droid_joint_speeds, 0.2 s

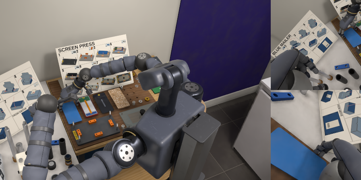R joints 87 13 -108 63 112 -35 -30, 637 35 26, 6 0 -100, 36 93 2, 79, tips 15 0 125, 24 93 126, 6 94 125, -10 40 66, -21 39 60. L joints 128 84 -91 127 97 -85 32, 400 310 321, -1 0 -100, -97 25 0, 14, tips 15 -27 124, 15 -67 125, 6 -43 74, -10 -40 66, -21 -39 60. Torso joints 639. Base. Camera -383 739 1311, 46 -57 -68, -73 -67 7

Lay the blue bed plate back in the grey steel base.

[0.00, 0.00, 0.00, 0.00, 0.00, 0.00, 0.00, 0.25, 0.000, 0.017, 0.001, 0.000, -0.018, 0.000, 0.000, -0.022, 0.000, 0.000, 0.000, 0.000, 0.000, 0.000, 0.000, 0.00, 0.00, 0.00, 0.00, 0.00, 0.00, 0.00, 0.86, 0.000, 0.000, 0.000, 0.000, 0.000, 0.000, 0.000, 0.000, 0.000, 0.000, 0.000, 0.000, 0.000, 0.000, 0.000, 0.000, 0.000, 0.000, 0.00]
